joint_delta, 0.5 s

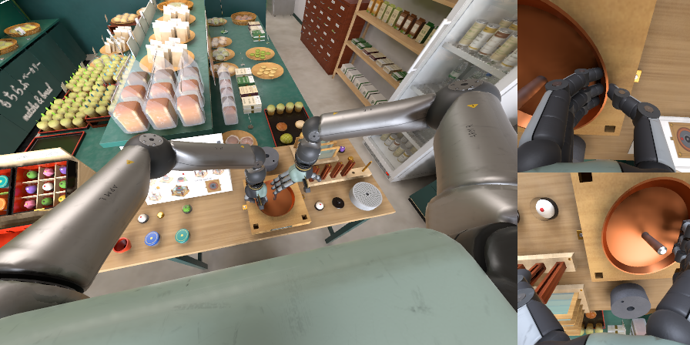R joints 90 45 -119 109 -62 -10 62, 456 -247 141, 0 -1 -100, 0 100 -1, 126, tips 0 -103 125, 23 100 130, 0 102 129, -23 100 130. L joints 76 -6 -117 72 -62 -6 79, 458 -68 59, 0 0 -100, 1 100 0, 0, tips 0 11 145, 23 -10 147, 0 -7 146, -23 -12 147. Torso joints 929. Base. Camera 125 -16 803, 54 -10 -83, -19 -98 0

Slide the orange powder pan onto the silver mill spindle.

Rt500500499i500502498m500500500r500502498 L499499499498500500500519t500507500i500493500m500488500r500490499 B500500500
